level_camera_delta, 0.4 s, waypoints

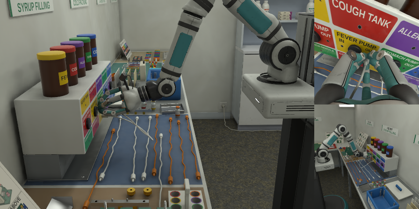R -213 396 1112, -95 29 -10, 9 57 81, 9, tips 0 -11 145, 12 -3 145, 7 11 146, -8 10 146, -11 -6 146. Base. Camera 1375, -1 33 94, 100 2 0

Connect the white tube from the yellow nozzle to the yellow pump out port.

R508501500500500500503t500498500i502499500m501501500r499501499l499500500 B500500500
